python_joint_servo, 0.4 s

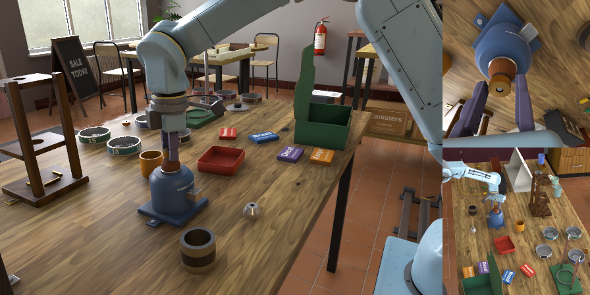R joints -3 29 14 92 -27 70 -58, 572 118 136, 0 1 -100, -84 54 1, 36. Torso joints 409. Camera 181 581 401, 48 -79 -39, -86 -52 -1
arm.servo_j([-0.048, 0.506, 0.251, 1.606, -0.463, 1.230, -1.009])
arm.gripper.move(0.036)
torso.move(0.409)

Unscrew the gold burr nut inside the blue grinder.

arm.servo_j([-0.206, 0.529, 0.039, 1.549, -0.359, 1.253, -0.207])
